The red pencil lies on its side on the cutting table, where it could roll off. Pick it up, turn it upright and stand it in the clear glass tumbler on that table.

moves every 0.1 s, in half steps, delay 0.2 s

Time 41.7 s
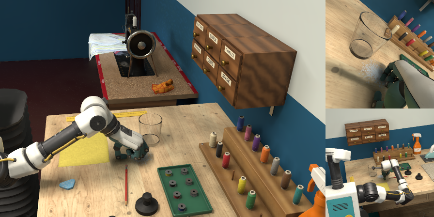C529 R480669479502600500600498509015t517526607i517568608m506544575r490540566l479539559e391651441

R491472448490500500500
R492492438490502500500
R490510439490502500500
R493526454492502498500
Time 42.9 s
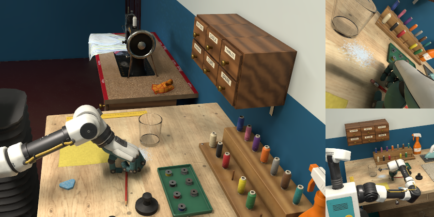C529 R478670461504599490600497508015t517526606i517568607m506544575r490540566l479539559e383640430

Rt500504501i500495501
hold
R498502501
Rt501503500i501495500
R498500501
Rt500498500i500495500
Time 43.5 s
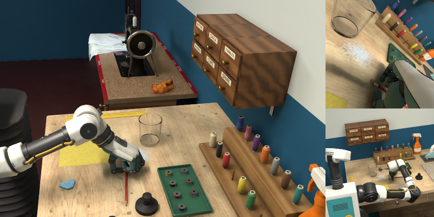C529 R478670461504599490600497508010t517529606i518564607m506544575r490540566l479539559e383640430

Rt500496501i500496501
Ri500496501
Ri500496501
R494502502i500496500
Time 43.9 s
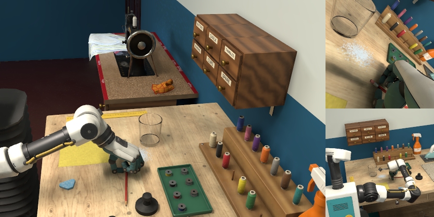C529 R478670461503599490600497508007t517530606i518559607m506543575r490540566l479539559e383640430

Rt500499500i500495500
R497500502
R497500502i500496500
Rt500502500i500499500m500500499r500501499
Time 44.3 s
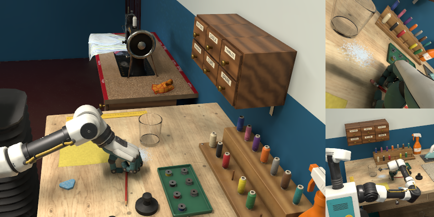C529 R478670461504599490600497508006t517528606i519555607m506543575r490540566l479539559e383640429

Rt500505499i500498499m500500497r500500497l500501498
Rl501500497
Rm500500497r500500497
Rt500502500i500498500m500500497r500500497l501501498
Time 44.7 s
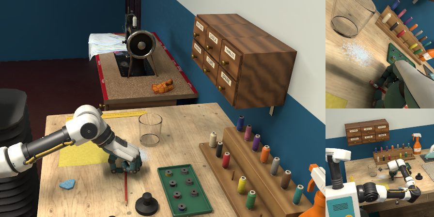C529 R478670461503599490600497508004t517529606i519552607m506543573r490540565l479539559e383640430

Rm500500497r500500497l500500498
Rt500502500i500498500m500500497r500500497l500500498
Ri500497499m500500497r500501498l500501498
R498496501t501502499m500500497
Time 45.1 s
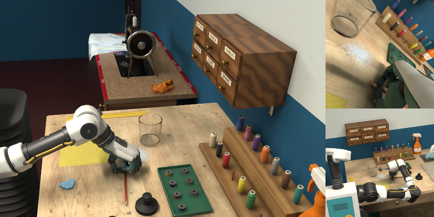C529 R478670461503599490600497508000t517533606i519551606m506544570r490540562l479540555e383640429

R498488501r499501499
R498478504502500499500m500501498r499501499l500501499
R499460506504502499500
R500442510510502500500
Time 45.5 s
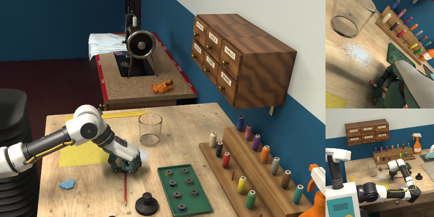C529 R478669461503599490600498508000t518534606i519551607m507544566r490541559l479541553e383640430

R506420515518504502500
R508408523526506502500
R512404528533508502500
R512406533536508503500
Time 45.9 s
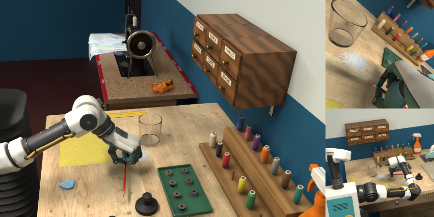C529 R478659463503600496600497507000t518534606i519551607m507545565r490541559l478541553e386637430

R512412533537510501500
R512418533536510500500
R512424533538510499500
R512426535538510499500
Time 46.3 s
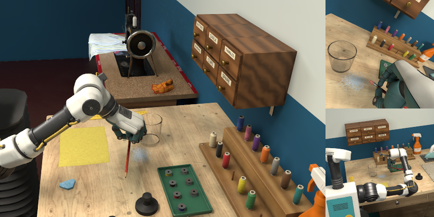C529 R481642469502598520600498500000t518534606i519551607m507545565r490541559l478541553e394636434

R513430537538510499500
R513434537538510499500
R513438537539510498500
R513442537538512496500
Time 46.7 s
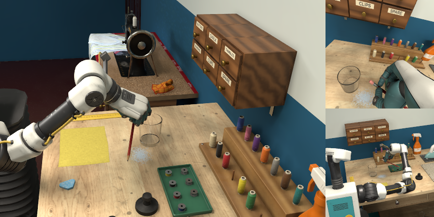C529 R484627477505590544600498493000t518534606i519551607m507545565r490541559l478541553e400634438

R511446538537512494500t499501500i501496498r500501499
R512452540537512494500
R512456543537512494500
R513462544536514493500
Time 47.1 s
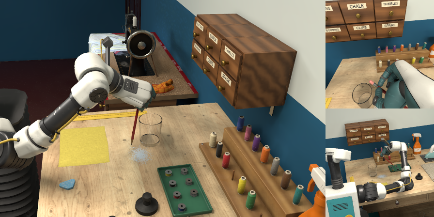C529 R488616485511575565599499485000t518534606i519551607m507545565r490541559l478541553e403634440

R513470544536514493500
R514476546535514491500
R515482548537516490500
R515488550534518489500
